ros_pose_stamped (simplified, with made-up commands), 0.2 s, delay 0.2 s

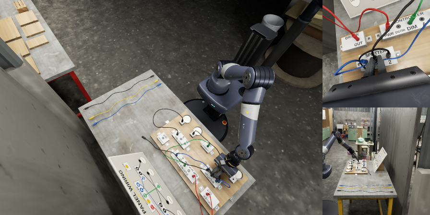R 512 405 61, 58 1 -82, 1 -100 0, 11. Base. Camera 841 326 1008, -32 -39 -87, -80 60 3
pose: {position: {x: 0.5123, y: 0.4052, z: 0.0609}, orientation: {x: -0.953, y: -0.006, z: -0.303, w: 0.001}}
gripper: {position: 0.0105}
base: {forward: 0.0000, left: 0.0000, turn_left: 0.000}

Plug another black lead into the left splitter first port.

pose: {position: {x: 0.5119, y: 0.4034, z: 0.0611}, orientation: {x: -0.953, y: -0.002, z: -0.302, w: -0.001}}
gripper: {position: 0.0215}
base: {forward: -0.0001, left: -0.0003, turn_left: 0.000}
